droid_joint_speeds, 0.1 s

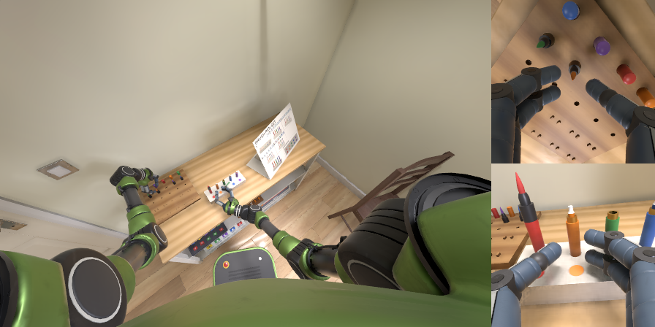R joints -28 -3 60 119 -47 -39, 493 76 68, 88 46 -11, 46 -89 0, 23, tips 0 -21 145, 12 19 146, -12 19 146. L joints 29 19 70 30 -68 122, 568 446 76, -7 3 -100, 92 -38 -7, 25, tips 0 22 145, 12 -21 147, -12 -20 147. Torso joints 747. Base. Camera 102 -9 939, 54 -8 -84, -15 -99 0

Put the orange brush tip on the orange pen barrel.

[0.01, 0.09, -0.09, -0.01, -0.01, 0.00, 0.82, 0.000, 0.000, 0.000, 0.000, 0.000, 0.000, 0.000, 0.000, 0.000, -0.01, 0.03, -0.17, 0.03, 0.13, -0.07, 0.80, 0.000, 0.000, 0.000, 0.000, 0.000, 0.000, 0.000, 0.000, 0.000, 0.000, 0.000, 0.000, 0.00]
